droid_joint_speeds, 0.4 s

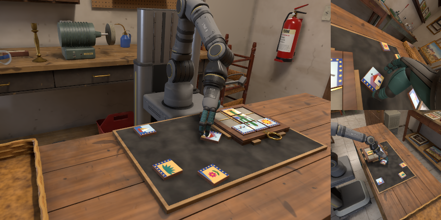R joints 8 2 -5 119 -40 36 68, 455 -147 47, 0 0 -100, 61 -79 0, 61, tips 13 2 104, 18 76 105, 3 76 105. Torso joints 422. Base. Camera 927 -573 372, -79 46 -41, 49 87 5

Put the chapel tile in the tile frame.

[0.00, 0.06, -0.01, 0.09, -0.13, -0.12, 0.15, 0.24, 0.000, 0.000, 0.000, 0.000, 0.000, 0.000, 0.000, 0.000, 0.000, 0.000, 0.000, 0.000, 0.000]
